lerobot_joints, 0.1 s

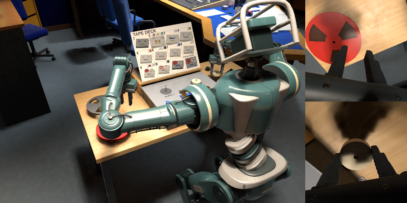R joints 92 46 -93 81 -89 89 59, 538 -287 74, 0 -1 -100, -41 -91 0, 53. L joints 83 84 -63 115 -81 108 -8, 350 399 178, 0 0 -100, -65 -76 0, 32. Torso joints 269. Base. Camera -533 657 838, 74 -33 -59, -42 -91 -2
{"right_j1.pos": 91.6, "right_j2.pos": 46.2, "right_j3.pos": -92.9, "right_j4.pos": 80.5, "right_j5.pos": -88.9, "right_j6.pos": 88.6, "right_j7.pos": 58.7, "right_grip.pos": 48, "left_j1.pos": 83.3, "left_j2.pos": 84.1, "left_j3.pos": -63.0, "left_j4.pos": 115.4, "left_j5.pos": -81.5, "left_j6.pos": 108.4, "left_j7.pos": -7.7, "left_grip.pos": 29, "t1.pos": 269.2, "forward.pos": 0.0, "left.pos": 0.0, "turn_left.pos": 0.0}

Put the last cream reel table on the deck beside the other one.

{"right_j1.pos": 94.7, "right_j2.pos": 45.7, "right_j3.pos": -91.3, "right_j4.pos": 86.3, "right_j5.pos": -86.9, "right_j6.pos": 92.5, "right_j7.pos": 65.1, "right_grip.pos": 39, "left_j1.pos": 83.3, "left_j2.pos": 84.2, "left_j3.pos": -63.0, "left_j4.pos": 115.4, "left_j5.pos": -81.5, "left_j6.pos": 108.3, "left_j7.pos": -7.8, "left_grip.pos": 29, "t1.pos": 269.2, "forward.pos": 0.0, "left.pos": 0.0, "turn_left.pos": 0.0}
